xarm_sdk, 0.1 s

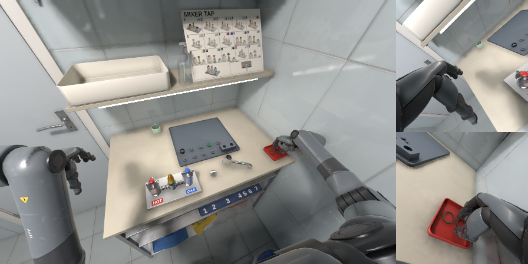R 539 -627 21, 4 1 -100, 100 -2 4, 21, tips 17 26 123, 25 63 125, 6 63 124, -14 43 56. L 468 267 272, 0 0 -100, -100 0 0, 96, tips 17 13 122, 29 -106 123, 6 -107 125, -18 -107 121. Base. Camera 130 -22 681, 71 -19 -68, -26 -96 0
right.set_servo_cartesian([539.4, -626.8, 21.1, 177.8, -0.6, 88.8])
right.set_gripper_position(186)
right.move_thumb(17.0, 25.6, 123.4)
right.move_index(24.9, 62.8, 124.9)
right.move_middle(5.6, 63.3, 124.5)
right.move_ring(-13.5, 42.6, 56.2)
left.set_servo_cartesian([467.6, 266.9, 272.1, 179.9, -0.1, -90.0])
left.set_gripper_position(850)
left.move_thumb(16.9, 12.7, 122.0)
left.move_index(29.1, -106.0, 123.5)
left.move_middle(5.6, -106.9, 124.6)
left.move_ring(-18.0, -107.0, 121.0)
base.move(0.0, 0.0, 0.0)

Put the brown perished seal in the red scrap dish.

right.set_servo_cartesian([539.5, -626.9, 20.2, 177.8, -0.6, 88.8])
right.set_gripper_position(51)
right.move_thumb(17.5, 33.6, 121.4)
right.move_index(24.4, 57.3, 122.9)
right.move_middle(5.6, 60.8, 123.0)
right.move_ring(-13.3, 41.8, 56.9)
left.set_servo_cartesian([467.7, 266.7, 271.8, 179.9, -0.1, -90.0])
